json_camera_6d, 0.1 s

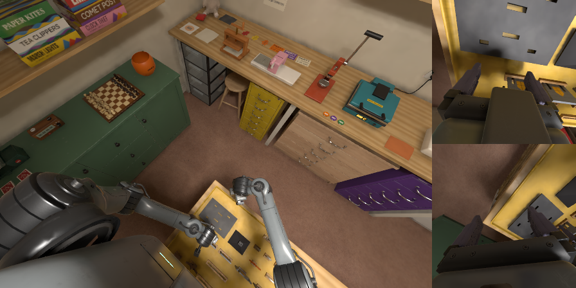R 112 263 857, 1 41 91, 14 90 -40, 94. L -45 478 874, 0 41 91, 78 57 -26, 93. Base. Head 39 66. Camera 1054, 0 -41 -91
{"right": {"position": [0.112, 0.263, 0.857], "rotation": [0.990, -0.134, 0.054, 0.144, 0.903, -0.404], "gripper": 0.094}, "left": {"position": [-0.045, 0.478, 0.874], "rotation": [0.629, -0.709, 0.318, 0.777, 0.574, -0.258], "gripper": 0.093}, "base": [0.000, 0.000, 0.000], "head": [0.676, 1.151]}

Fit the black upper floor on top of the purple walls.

{"right": {"position": [0.105, 0.275, 0.863], "rotation": [0.955, -0.271, 0.124, 0.297, 0.872, -0.388], "gripper": 0.094}, "left": {"position": [-0.045, 0.478, 0.874], "rotation": [0.630, -0.709, 0.317, 0.776, 0.575, -0.259], "gripper": 0.093}, "base": [0.000, 0.000, 0.000], "head": [0.676, 1.151]}
